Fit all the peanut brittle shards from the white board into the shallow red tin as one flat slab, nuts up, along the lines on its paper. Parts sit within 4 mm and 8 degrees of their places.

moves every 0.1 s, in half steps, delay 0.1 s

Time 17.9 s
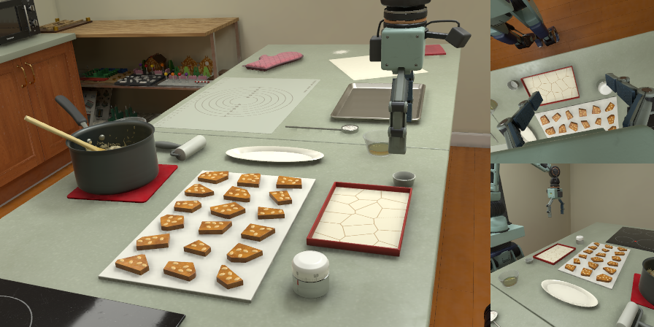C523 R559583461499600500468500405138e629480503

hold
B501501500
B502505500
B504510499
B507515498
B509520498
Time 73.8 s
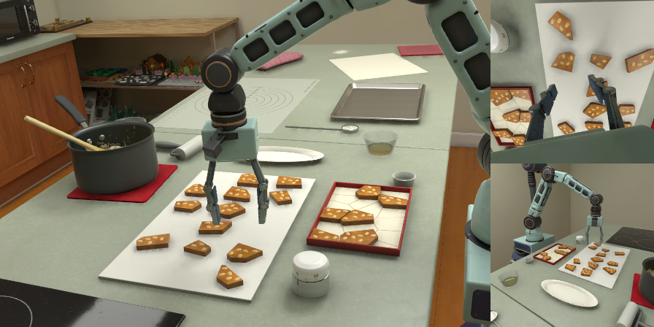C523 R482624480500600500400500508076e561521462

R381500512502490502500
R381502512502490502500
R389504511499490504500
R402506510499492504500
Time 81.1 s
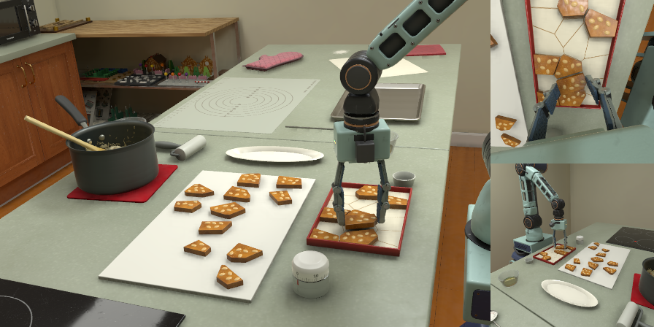C523 R547632485500600501600500498064e612507460

R500516500
R500510500500500502500
hold
hold
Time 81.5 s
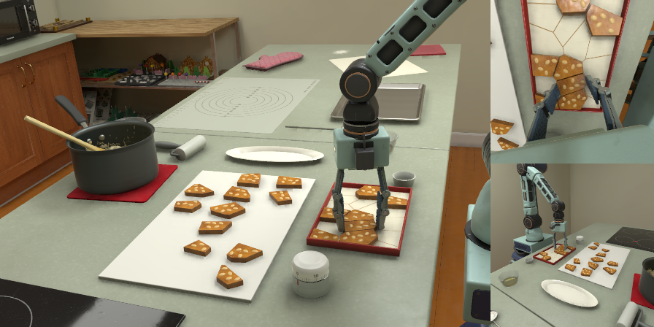C523 R547635485499600500600501497064e609507461

R500500500500500500510
R500498500498500500508
R500484500
R498472502500502500479
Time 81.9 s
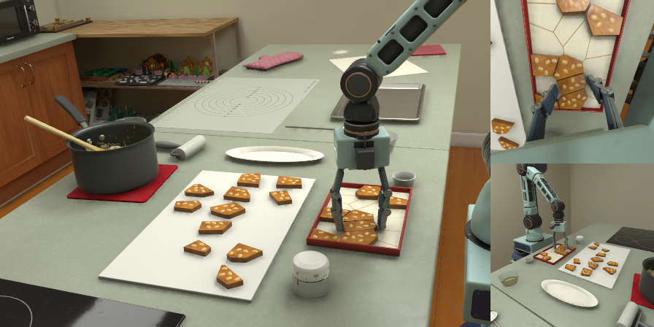C523 R547634485499600500600501498072e609507461

R476472509502512500500
R449478520500526500500
R420484532498542498500
R402486539500552500500
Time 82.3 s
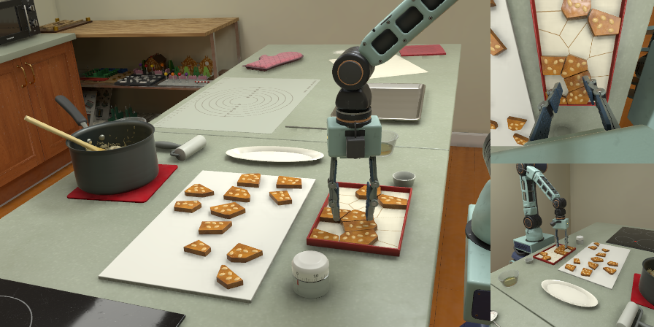C523 R539628488499600500599501483051e603507462

R395488541500554500500
R395488541500556500500
R395492541500556500500
R393494541502556502500e411530514
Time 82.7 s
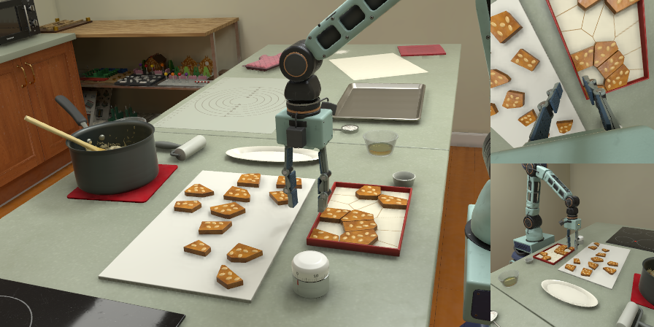C523 R520626496500600500586499449051e588509467

R395494541502554502500
R395494541502554502500
R395496543502554502500
R393498543502556502500
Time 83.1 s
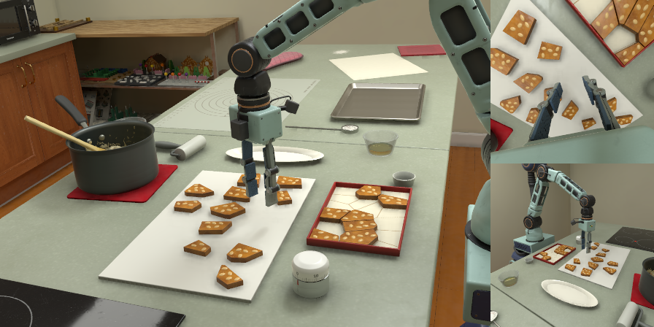C523 R497624505500600500558500419051e568517470

R393500541500556502500
R396502539500554502500
R406504537502548502500
R420504532502542502500
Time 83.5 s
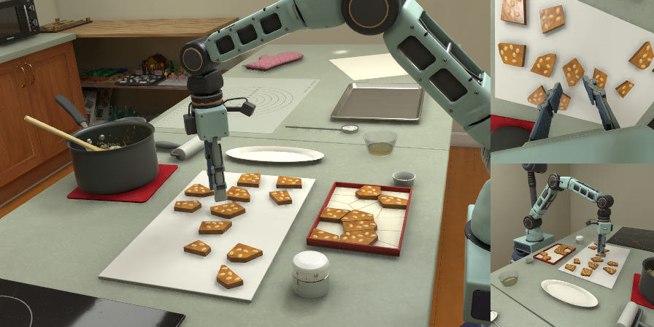C523 R471624515501600499515499401051e544536476

R442506525502530502500
R462508515502518502500
R482506506502510502500
R493506503
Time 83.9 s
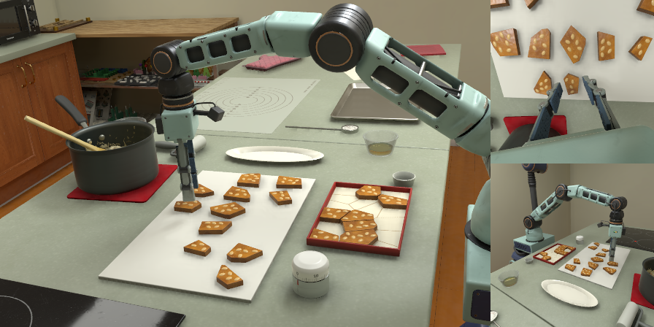C523 R460626519500600500495500400051e538545480

R500502502500500502500
R500500500
hold
hold
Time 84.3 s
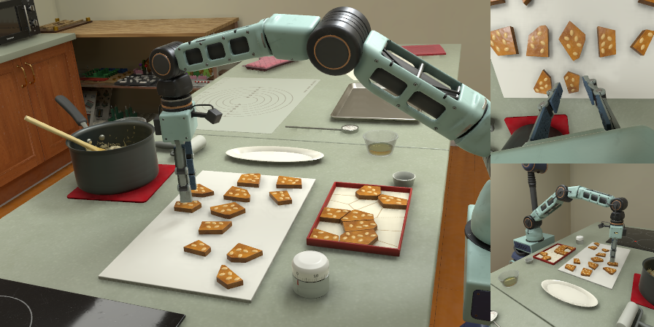C523 R459626520500600500494500400051e537546480

hold
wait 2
R500518500
R500534498
R500536498
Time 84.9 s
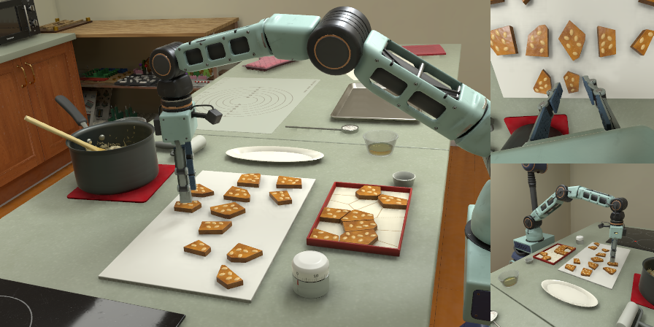C523 R459628520499600500494500400051e537546480

R500522500
R500512500
R500506500500500500484
hold
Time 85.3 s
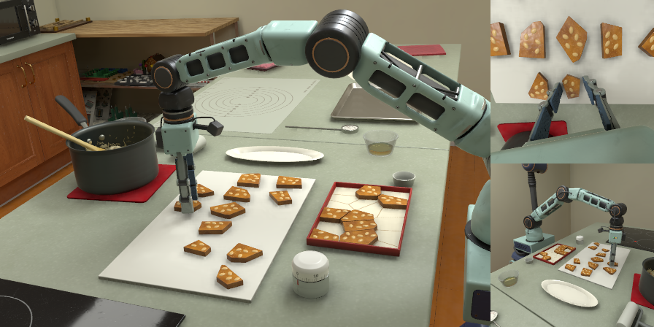C523 R459633519499600500494500400051e536547480

hold
hold
hold
hold
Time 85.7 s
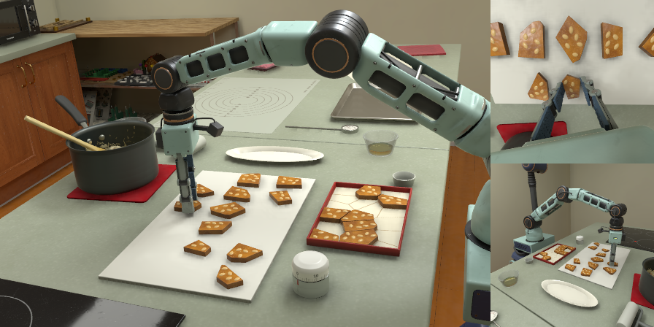C523 R459634519500600500494500400039e536547480

R500498500500500500495
R500484500
R504470501
R529470500502504500500
R557480500500506500500
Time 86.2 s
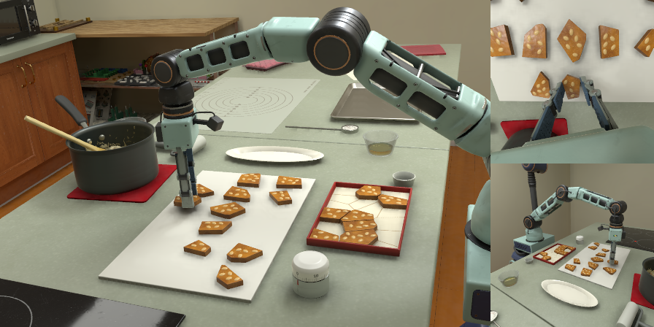C523 R462629519499600501493500400039e539543479

R588486498500508500500e555428473
R611490499500510498500
R621492497500510498500
R623494499498510498500
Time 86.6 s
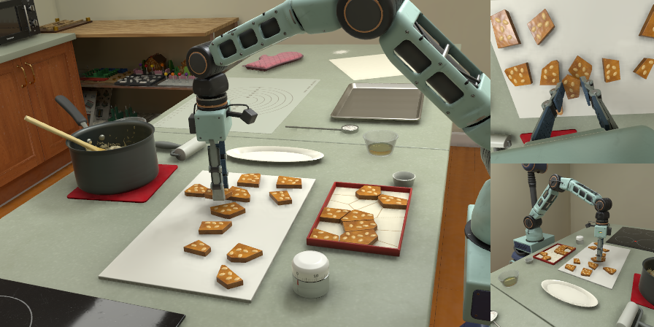C523 R484627519499600501486501401039e554527473

R623496499498510498500
R619498498498510498500
R621500497500510498500
R623502499500510498500
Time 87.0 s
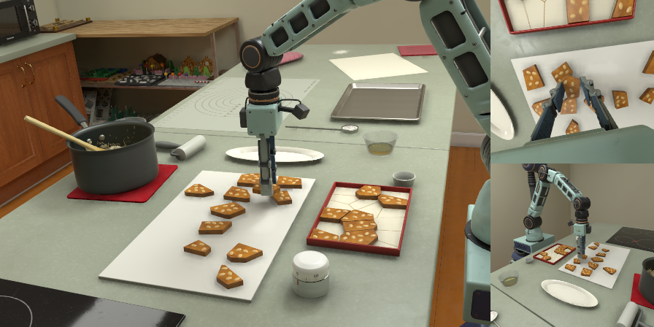C523 R510626519498600501479500402039e572515470

R623504499499510496500
R619506498499510496500
R605506498500510498500
R590506499500508498500
